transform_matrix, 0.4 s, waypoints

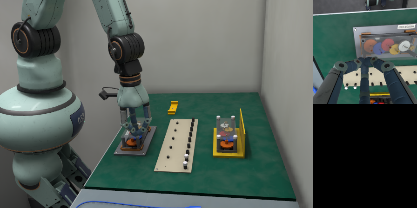R 310 -206 72, 0 0 -100, 67 74 0, 0, tips 0 -7 146, 6 3 146, -7 3 146. Base. Camera 426 -980 475, -6 92 -38, 100 3 -8
matrix: -0.739 0.674 0.001 0.310 0.674 0.739 -0.002 -0.206 -0.003 -0.001 -1.000 0.072; gripper: 0.000; thumb: 0.000 -0.007 0.146; index: 0.006 0.003 0.146; middle: -0.007 0.003 0.146
base: 0.000 0.000 0.000

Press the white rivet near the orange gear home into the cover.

matrix: -0.738 0.675 -0.004 0.308 0.675 0.738 -0.001 -0.206 0.002 -0.004 -1.000 0.092; gripper: 0.013; thumb: 0.000 -0.014 0.146; index: 0.013 0.007 0.146; middle: -0.013 0.008 0.146
